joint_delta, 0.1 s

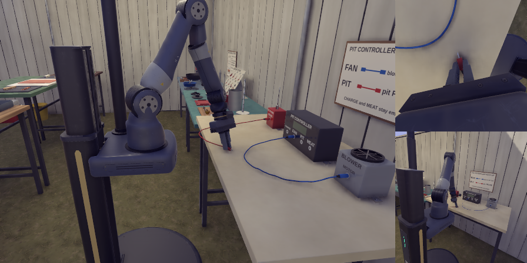R joints -22 38 117 -44 29 118, 395 56 15, 18 -28 -94, -84 -54 0, 12. Torso joints 519. Base. Camera 156 -885 438, 11 93 -35, 99 -11 1

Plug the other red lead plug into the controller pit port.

R501499498503503495488 B500500500
